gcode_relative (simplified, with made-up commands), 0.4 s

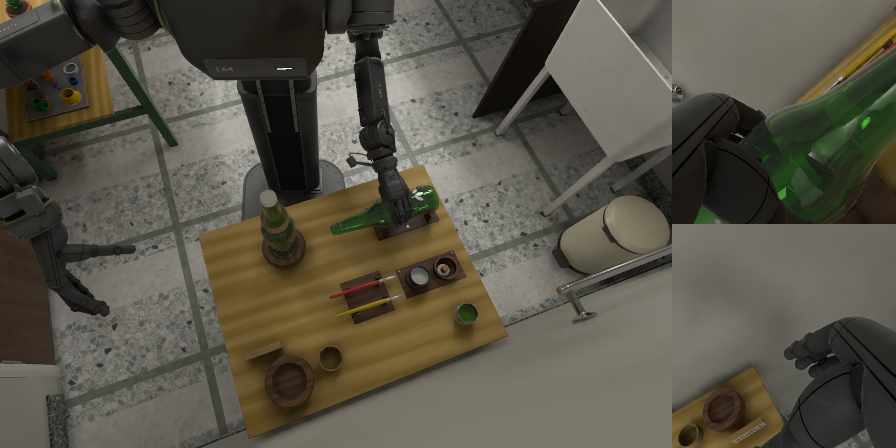R 548 -189 422, 11 75 -65, 84 -42 -34, 81, tips 13 -10 103, 18 89 104, 3 90 105, -11 90 102, -24 88 86. L 298 301 56, 45 14 -88, -84 -27 -47, 74, tips 13 4 105, 17 -88 104, 3 -79 105, -11 -80 102, -24 -88 85. Base. Camera 692 121 998, -36 3 -93, 3 100 2

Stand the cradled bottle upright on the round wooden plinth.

T1 G91 G1 X0.1 Y0.3 Z0.0
T2 G91 G1 X16.5 Y-9.8 Z53.7 A-4.5 B-1.1 C-0.2 S59.5
